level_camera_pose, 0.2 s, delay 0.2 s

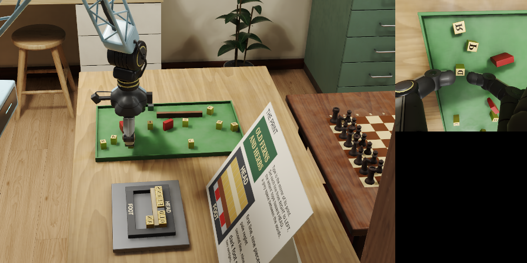R -164 989 1477, 0 100 7, -5 -7 100, 18, tips 0 -22 158, 30 124 157, 0 20 160, -30 125 157. Camera 1030, 2 55 84, 100 -3 0
R459747619500600507495493600018t500500500i500500500m500500500r500500500

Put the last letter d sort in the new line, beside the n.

R459750619500600507495493600018t500501500m500499500
